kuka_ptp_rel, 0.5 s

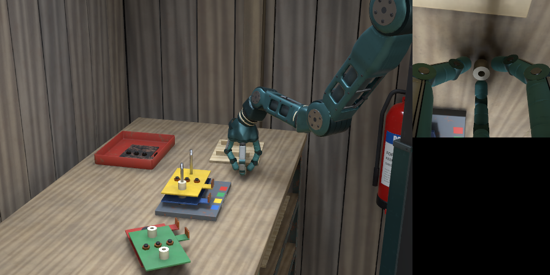R joints 88 28 66 17 -57 152, 129 -519 871, 0 0 -100, -43 90 0, 31, tips 0 -24 153, 21 12 153, -21 12 153. Torso joints 771. Base. Camera 1003 844 1555, -45 -82 -34, -88 48 0

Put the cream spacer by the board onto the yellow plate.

PTP_REL {A1 0.00, A2 0.03, A3 -0.06, A4 0.01, A5 0.02, A6 -0.01}
GRIP(3.3)
SET_thumb({thumb_x 0.0, thumb_y 5.6, thumb_z 0.1})
SET_index({index_x -5.7, index_y -2.7, index_z 0.0})
SET_middle({middle_x 5.8, middle_y -2.8, middle_z 0.0})
